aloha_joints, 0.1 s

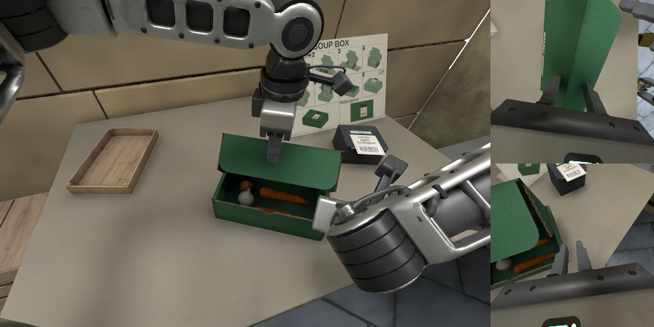R joints 106 21 -124 141 49 -97 135, 361 -135 138, 67 -24 -70, -22 -97 12, 16. L joints 110 16 -103 95 104 -80 -17, 432 16 208, 7 0 -100, -100 5 -7, 45. Torso joints 425. Base. Head 11 46. Camera 119 15 480, 68 13 -72, 19 -98 0
[1.913, 0.287, -1.798, 1.660, 1.819, -1.405, -0.297, 0.41, 1.853, 0.366, -2.157, 2.464, 0.863, -1.701, 2.352, 0.15, 0.425, 0.000, 0.000, 0.000, 0.190, 0.799]

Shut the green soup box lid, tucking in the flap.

[1.913, 0.287, -1.798, 1.661, 1.818, -1.404, -0.297, 0.40, 1.851, 0.345, -2.147, 2.457, 0.958, -1.775, 2.357, 0.15, 0.425, 0.000, 0.000, 0.000, 0.189, 0.796]
